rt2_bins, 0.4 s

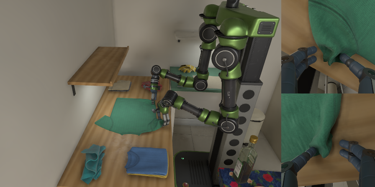R 427 -189 22, 2 1 -100, -9 -100 -1, 49, tips 0 -34 145, 12 32 147, -12 32 146. L 357 70 22, 0 0 -100, 51 -86 0, 49, tips 0 34 145, 12 -32 147, -12 -32 147. Base. Camera 395 1179 891, 8 -86 -51, -100 -9 -1

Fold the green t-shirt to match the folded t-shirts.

0 127 125 127 128 128 128 156 128 128 128 128 128 128 128 128 128 128 129 128 128 128 128 158 128 127 128 128 128 128 128 128 128 128 128 128
